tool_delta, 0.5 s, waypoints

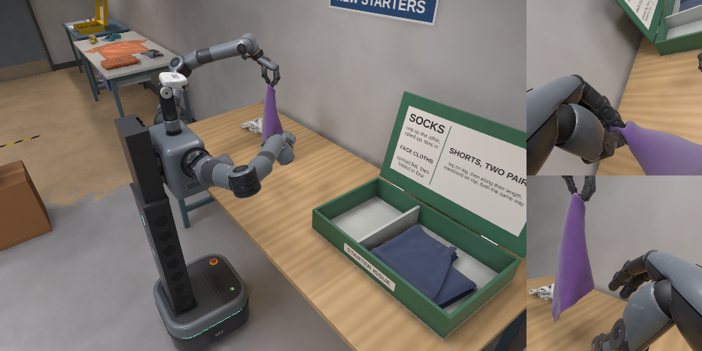R 25 836 1484, -28 66 69, 53 -50 69, 62, tips 17 8 124, 27 85 125, 6 86 124, -16 86 121. L -2 641 1738, 0 100 0, -97 0 23, 0, tips 17 -43 122, 24 -58 125, 6 -56 125, -13 -50 121. Base. Camera 1076, -3 56 83, 100 6 0

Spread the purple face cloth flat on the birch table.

R500500500t500500500i500500500m500500500r500500500 L500497500500500540500t505465479i498525487m500512494r500500500 B500500500
